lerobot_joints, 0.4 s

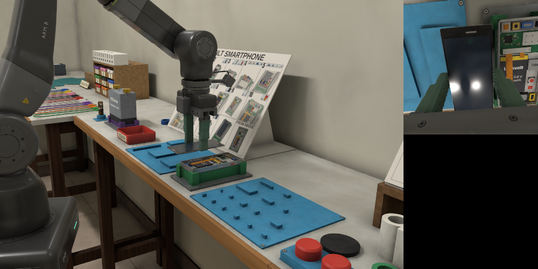R joints -26 26 99 0 56 3, 457 121 63, -1 0 -100, 39 -92 0, 58. Torso joints 345. Camera 340 -779 333, 14 95 -27, 99 -14 0
{"j1.pos": -25.8, "j2.pos": 25.7, "j3.pos": 98.6, "j4.pos": 0.3, "j5.pos": 55.9, "j6.pos": 2.5, "grip.pos": 52, "t1.pos": 345.4}

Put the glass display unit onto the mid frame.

{"j1.pos": -16.5, "j2.pos": 27.7, "j3.pos": 97.3, "j4.pos": 0.0, "j5.pos": 54.9, "j6.pos": -6.7, "grip.pos": 50, "t1.pos": 345.4}
